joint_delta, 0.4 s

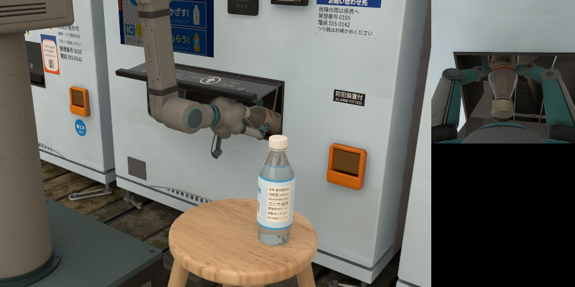R joints 17 75 43 56 -11 -72 -59, 661 -209 128, 97 -10 -22, 20 85 48, 59, tips 0 -40 178, 34 20 178, -32 20 178. Camera -498 -971 553, 74 58 -35, 62 -79 0

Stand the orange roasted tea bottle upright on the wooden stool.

R534528552494469312485485t500528488i466480480m532481481
